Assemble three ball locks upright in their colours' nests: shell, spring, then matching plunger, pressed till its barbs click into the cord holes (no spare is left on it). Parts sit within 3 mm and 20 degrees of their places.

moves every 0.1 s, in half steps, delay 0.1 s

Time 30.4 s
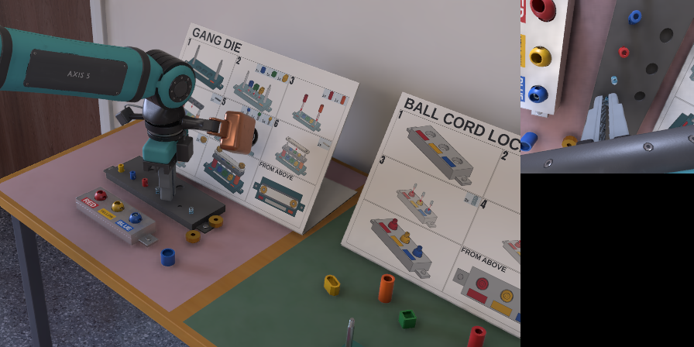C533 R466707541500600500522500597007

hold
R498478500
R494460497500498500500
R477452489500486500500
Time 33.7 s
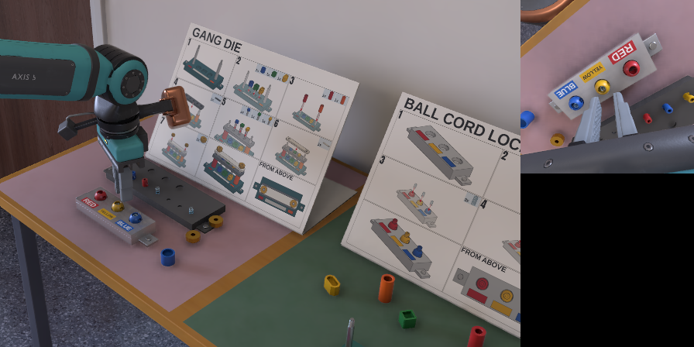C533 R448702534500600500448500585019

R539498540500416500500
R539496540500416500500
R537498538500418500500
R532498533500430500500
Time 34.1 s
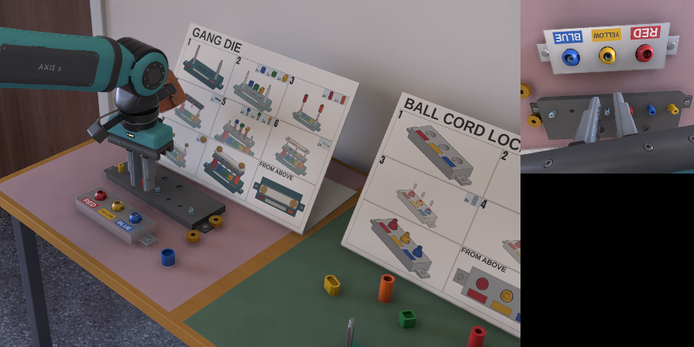C533 R456702542500600500412500547019

R525498526500446500500
R516498516502466500500
R507498507502482500500
hold
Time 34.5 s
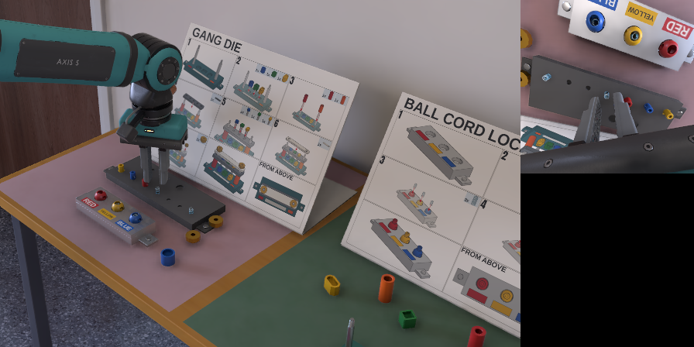C533 R460702546500600500401500516019

R500498500500498500500
hold
hold
hold
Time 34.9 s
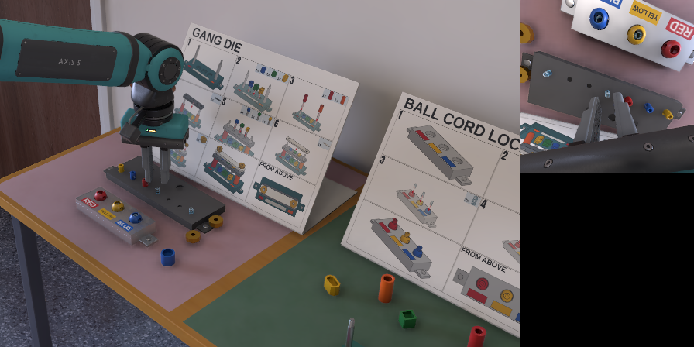C533 R461702547500600500401500514019

R498508498
R498518498
R498522498
R498520500
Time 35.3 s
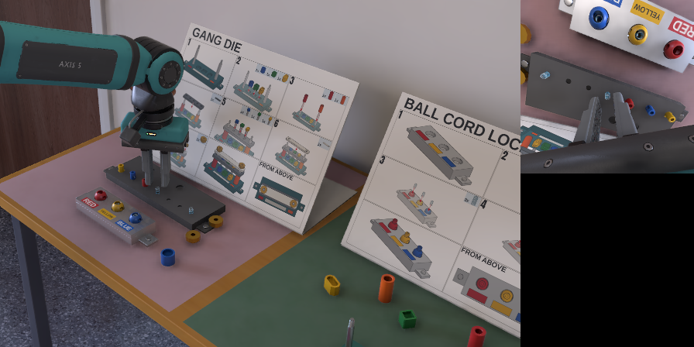C533 R461704547500600500401500514019

R498514500
R498510500
hold
hold
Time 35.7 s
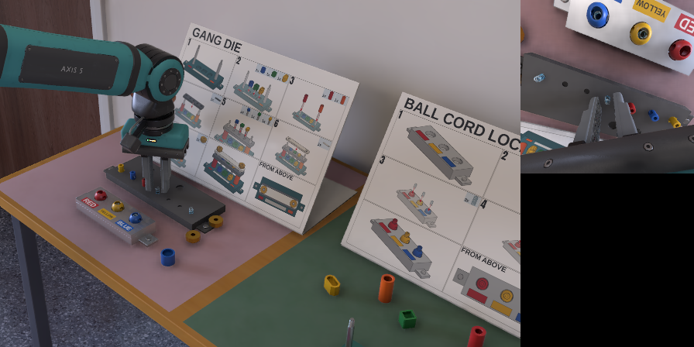C533 R461707547500600500401500514019

hold
R498498498500500500488
hold
hold
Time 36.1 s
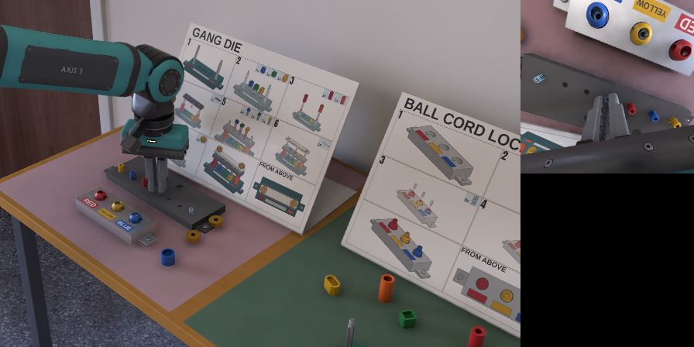C533 R461707547500600500401500514007

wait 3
R498478498
R494460497
R475452490500494500500
R448462484500488500500
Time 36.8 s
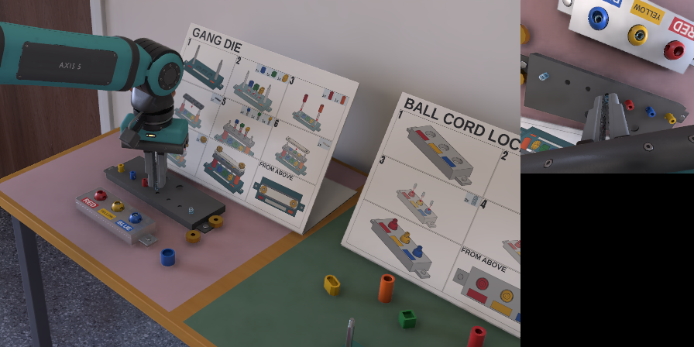C533 R460703546500600500401500514007

R415476473500480500500
R396488467500474500500
R400494467500476500500
R419498474500480500500
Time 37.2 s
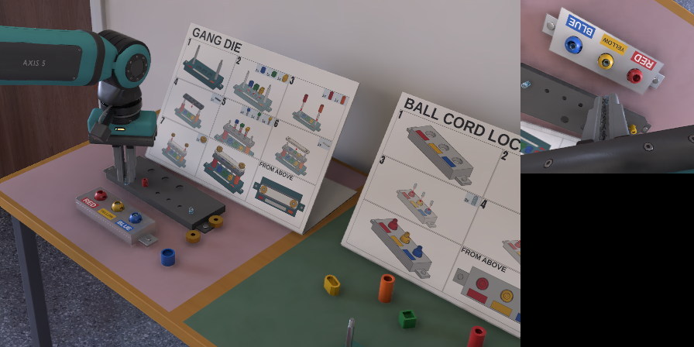C533 R445699542500600500400500501007

R448500482500488500500
R471498490
R489498494500498502500
hold
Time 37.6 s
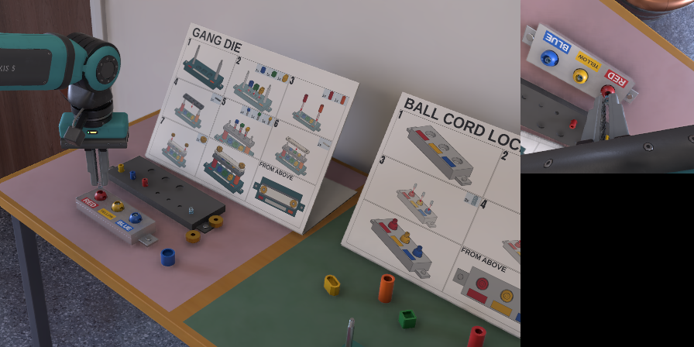C533 R436699539501600500400501494007

hold
hold
R498510500
R498522500
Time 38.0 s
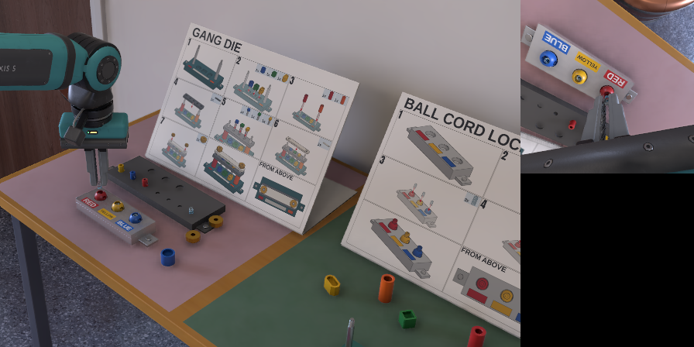C533 R436699539500600500400500493007

R500526500
R500518498
R500510498
R498502498500500498520
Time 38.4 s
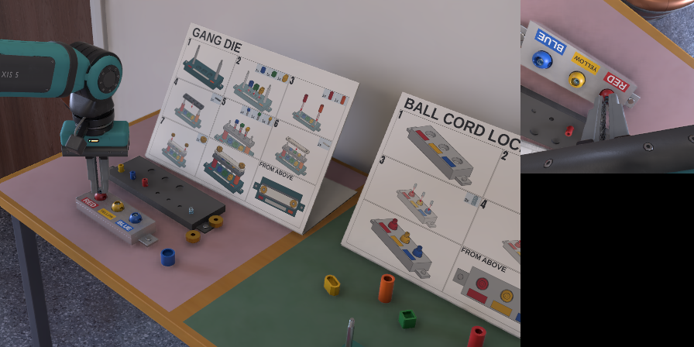C533 R436704539500600500400500493007

hold
hold
hold
hold
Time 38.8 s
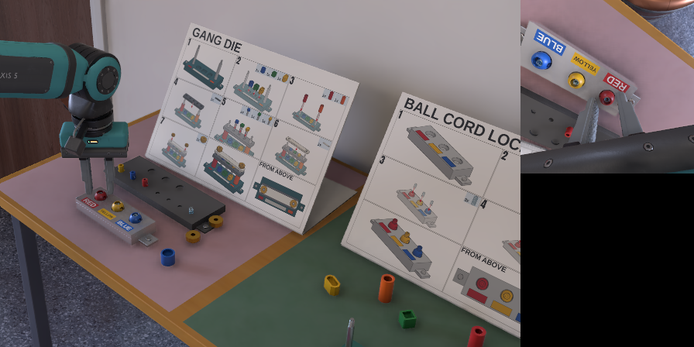C533 R436704539500600500400500493027

hold
R498492498
R500488502500498500500
R510484518500494500500
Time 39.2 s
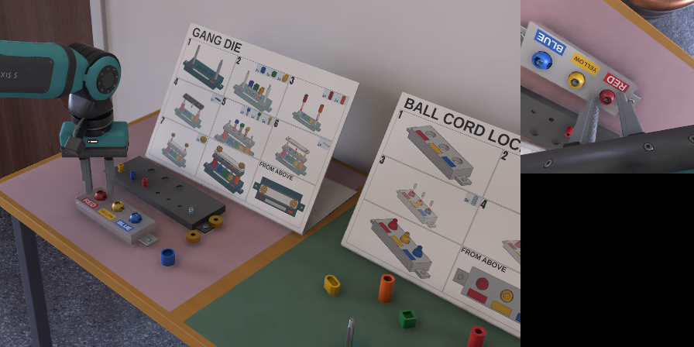C533 R436703539500600500400500493027

R523488538500488500495
R539492564500482500500
R547496580502476500500
R546498575502478500500
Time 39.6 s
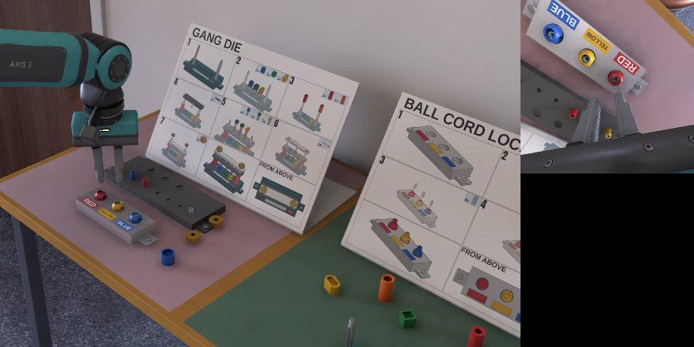C533 R441702547500600500401500485022

R536498560500482500500
R521498537500488500500
R511498522
hold
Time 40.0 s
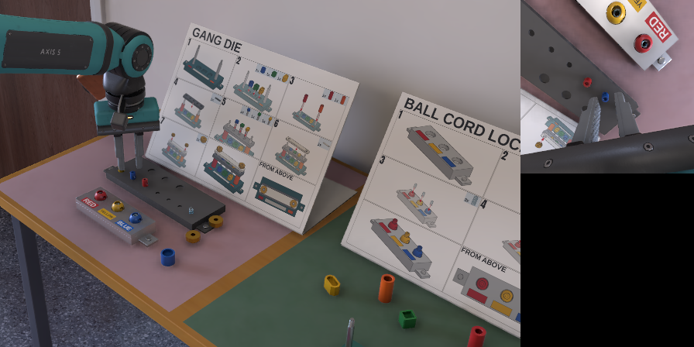C533 R447702558500600500403500474022

hold
hold
R498510498
R498520498
R498524498
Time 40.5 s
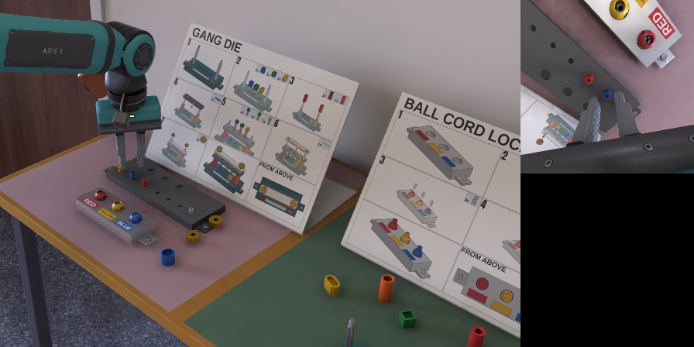C533 R447702558500600500403500474022

R500520500
R500514500
hold
R498502498
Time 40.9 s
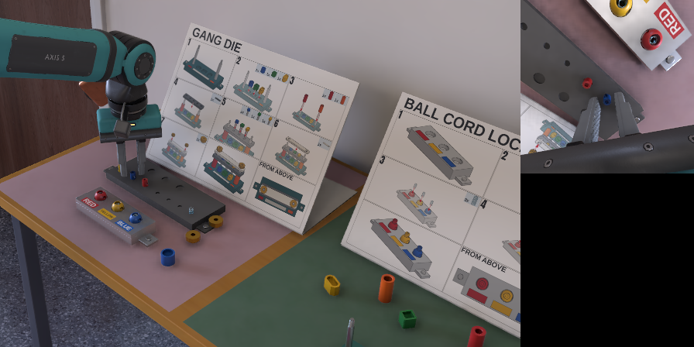C533 R447706558500600500403500474022

hold
R498498498500498500479
hold
hold
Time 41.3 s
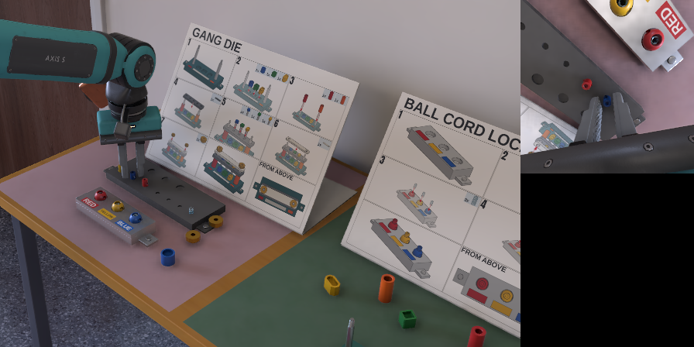C533 R447707558500600500404500474010

hold
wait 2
R498480500
R499464496500498502500
R504456474497490510500
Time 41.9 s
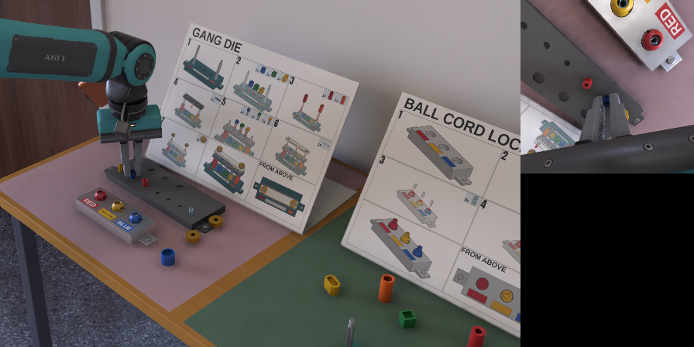C533 R447705558500600500404500473009

R509464449493478519500
R518478418487462531500
R519492396480452540500
R521498384474446543500
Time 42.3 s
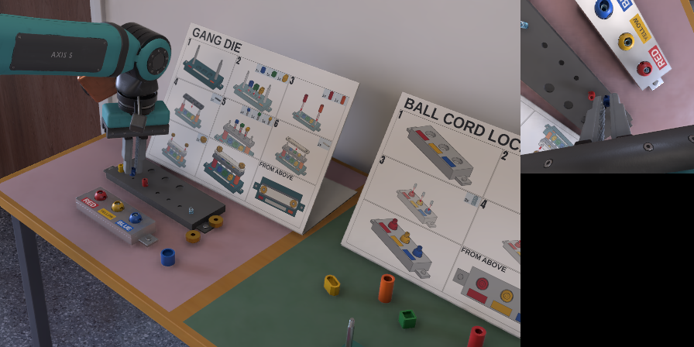C533 R449700548487599494410486458009

R521500384470446542500
R519500398471452534500
R514500419474462527500
R508498447482474516500
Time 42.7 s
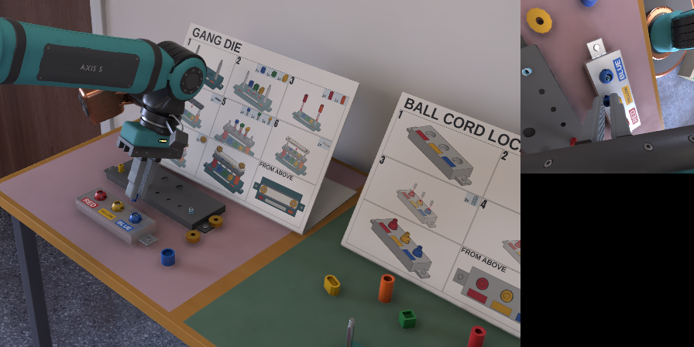C533 R453700528469591472435458437009

R504498470489486508500
R500498486
R499498496498498500500
R498498498
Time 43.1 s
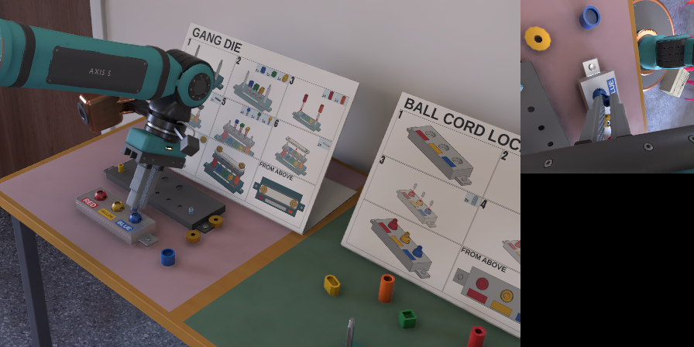C533 R454700523467587463443450435009

hold
hold
R500506502
R502514502
R501520504
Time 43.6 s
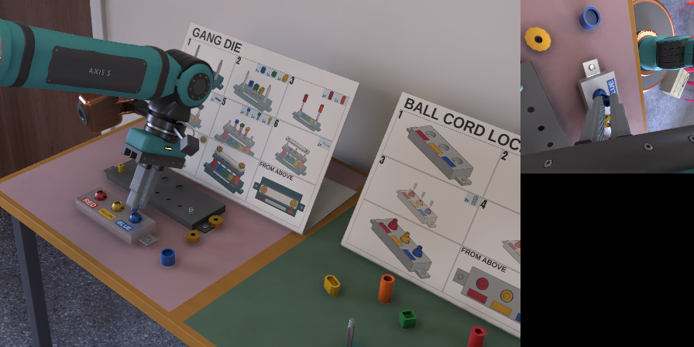C533 R454700523468587463443450435009

R502518502
R500510502
R502510502502500498500
R500508502514500490500
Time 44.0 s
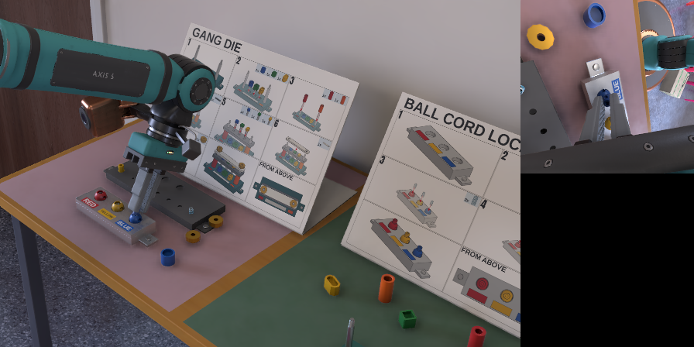C533 R455703524467586462443449435009

R500506500525500479500
R498504500539500467500
R498504498546500460500
R498504498549500457500
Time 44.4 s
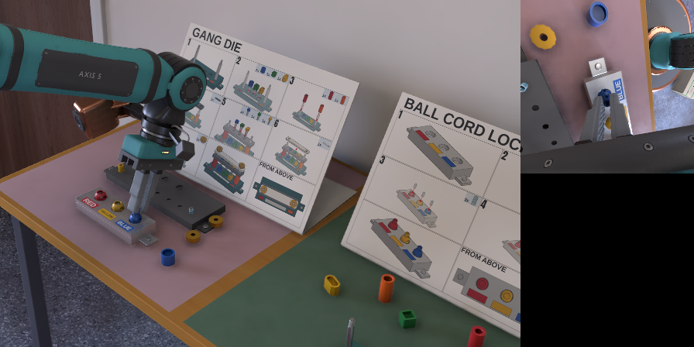C533 R454703523475593472439463430009

R498504498546500460500
R498504498530500474500
R498504500516500488500
hold
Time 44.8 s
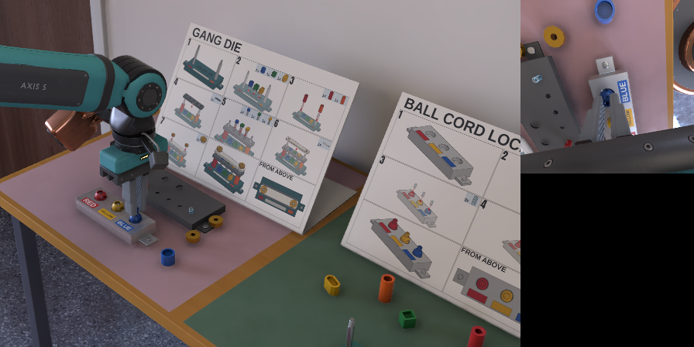C533 R454703523499600499434498425009

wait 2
R500512500
R500520500
R500528502
R500534502
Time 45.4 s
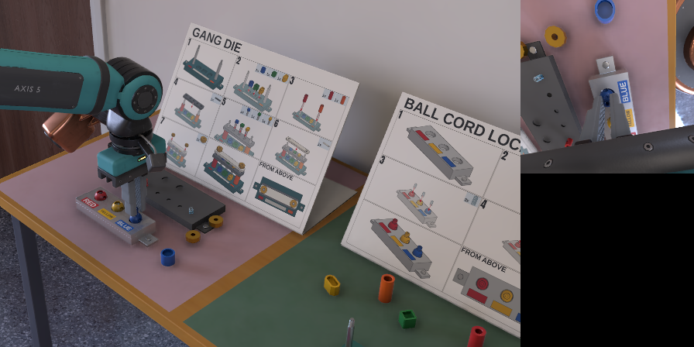C533 R454703523499600500434500425009

R500540502
R500544502
hold
R500544500500500500500
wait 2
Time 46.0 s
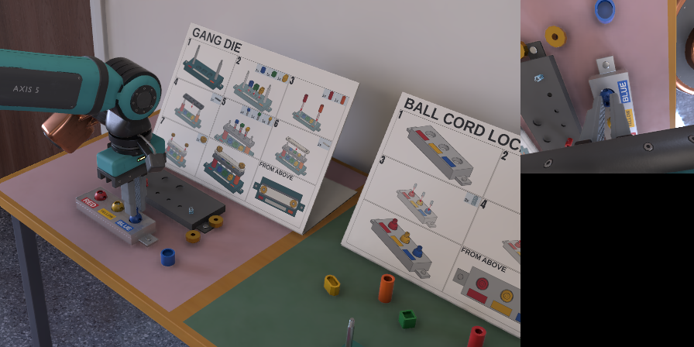C533 R454703523500600500434500425009

R500530502
R499520506500498500500
R499524508500486500500
R501530510502474500500
R501532510502476500500
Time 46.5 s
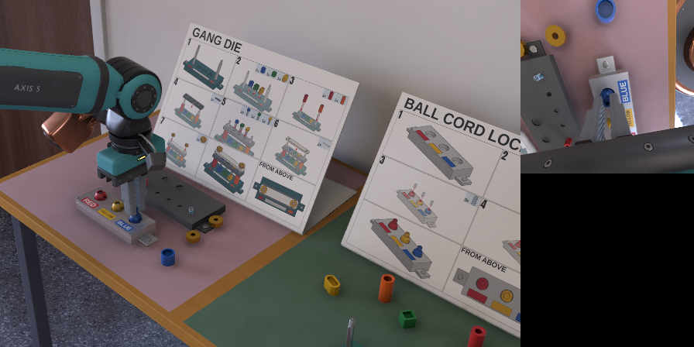C533 R454703523500600499436499423009

hold
hold
hold
R503522507509506495500
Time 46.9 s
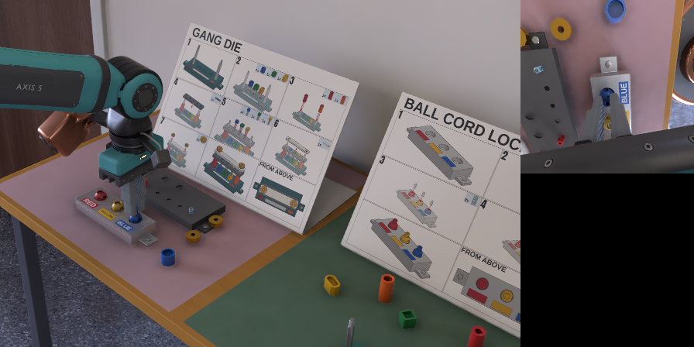C533 R454703523499600498444498417010

R504514503513516492500
R504510503518522488500
R502506502520522487500
R502506502518516486500
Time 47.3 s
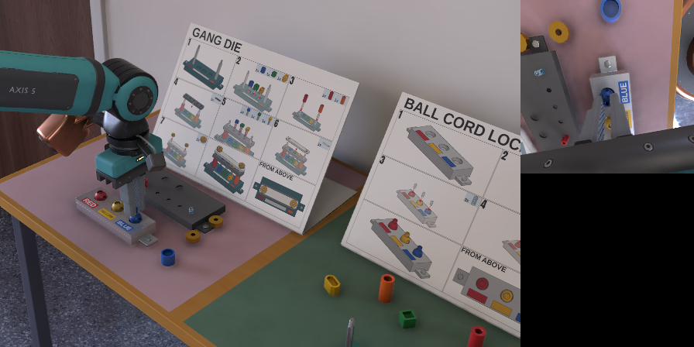C533 R454703523502600503438504422010

R502508502516508488500
R501512504511500492500
R501516504505496495500
R503518505503496496500
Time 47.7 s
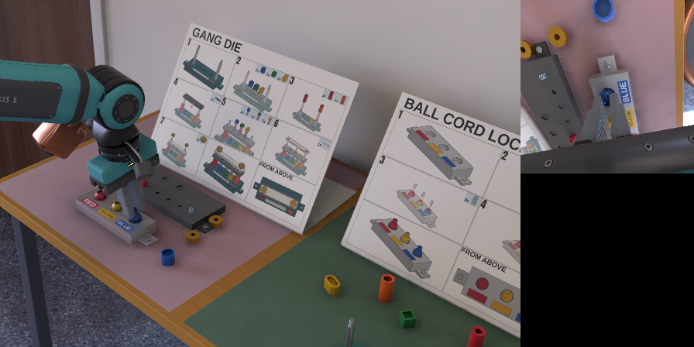C533 R453703523509599511434514427010

hold
hold
R503518505495496503500
R503518505491494509500
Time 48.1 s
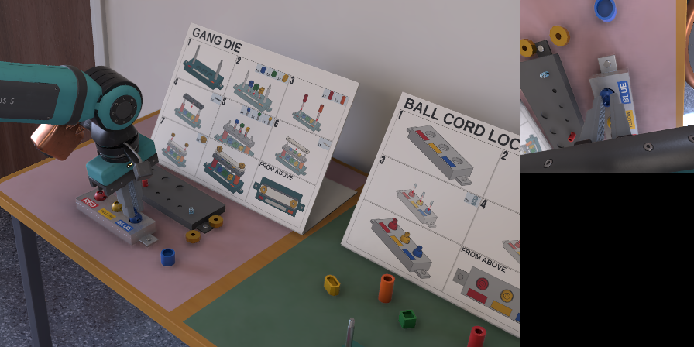C533 R453703523510599511435515426010

R505520505484492514500
R505524505484494514500
R503530505486498512500
R503536505493502507500
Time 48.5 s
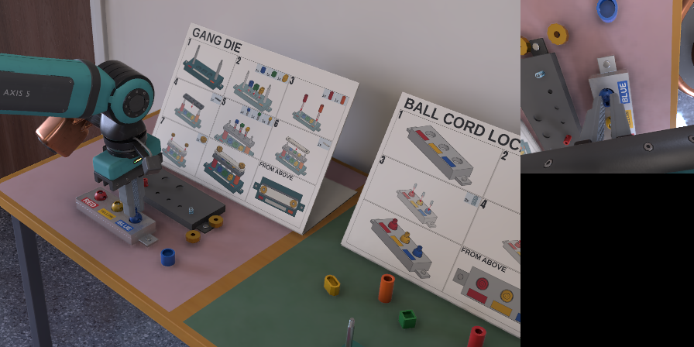C533 R454703523502600503437503422010

R502540502497506504500
R502544502500510500500
R502544502502514498500
R502544502502516498500
